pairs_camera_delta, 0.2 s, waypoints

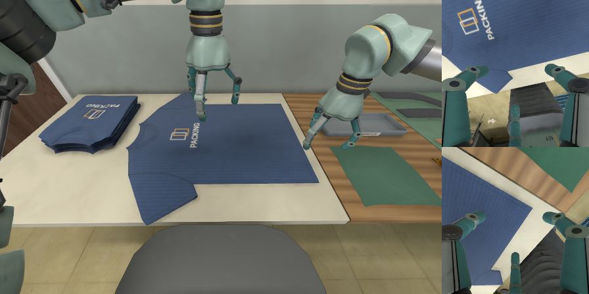R 292 -26 490, 0 70 71, -1 71 -70, 107, tips 0 -64 147, 52 30 147, -52 30 147. L -27 -112 427, 0 71 71, 96 -19 19, 104, tips 0 64 147, 51 -29 147, -51 -29 147. Base. Head 0 45. Camera 1284, 0 -71 -71

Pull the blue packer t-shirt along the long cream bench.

R: position x=+0 y=+6 z=+20 rotation rx=+0.1 ry=+0.0 rz=+0.0 grip=-31 thumb thumb_x=+0 thumb_y=+12 thumb_z=+0 index index_x=-16 index_y=-10 index_z=+0 middle middle_x=+16 middle_y=-10 middle_z=+0 | L: position x=-68 y=+10 z=+10 rotation rx=+0.0 ry=-13.6 rz=-13.7 grip=-30 thumb thumb_x=+0 thumb_y=-12 thumb_z=+0 index index_x=-16 index_y=+9 index_z=+0 middle middle_x=+16 middle_y=+9 middle_z=+0 | base forward=+0 left=+0 turn_left=+0.0 | head pan=-0.2 tilt=+0.0
